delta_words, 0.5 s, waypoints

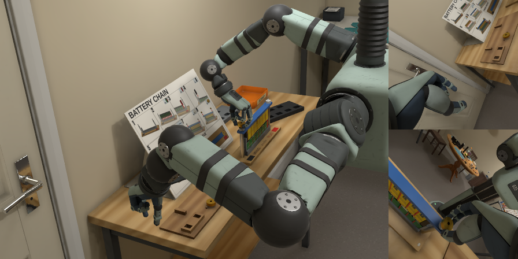R 107 681 1440, -1 100 0, 87 1 -48, 21, tips 12 22 104, 20 57 105, 5 53 106, -8 34 55. L -140 629 879, 0 100 0, 64 -1 -77, 16, tips 13 -19 105, 13 -60 105, 5 -36 62, -9 -34 55. Base. Camera 1623, -3 43 90, 100 7 0

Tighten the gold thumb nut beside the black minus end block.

R right 1 down 1 away 2 cw 41 tipleft 1 close 17t502512498i499493498m500496498r500500497 L right 0 open 1t500500500i500501500m500500500r500500499 B500500500
